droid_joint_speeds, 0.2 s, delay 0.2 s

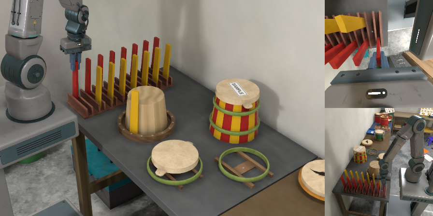R joints -14 12 12 139 6 33 113, 327 151 171, -10 6 -99, -99 4 10, 10. Torso joints 525. Camera -479 -1368 1071, 53 65 -54, 78 -63 1

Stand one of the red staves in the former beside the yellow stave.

[0.23, -0.36, -0.16, -0.01, 0.03, 0.39, -0.38, 1.00, 0.000]
